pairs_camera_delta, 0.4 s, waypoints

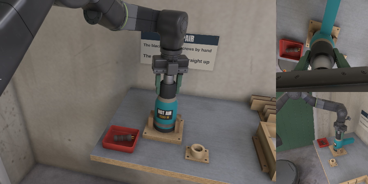R 102 -7 759, -1 87 49, 100 -3 9, 57. Camera 539, 1 -87 -49

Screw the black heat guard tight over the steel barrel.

position x=+0 y=+0 z=+0 rotation rx=-0.1 ry=+0.5 rz=+0.3 grip=+33
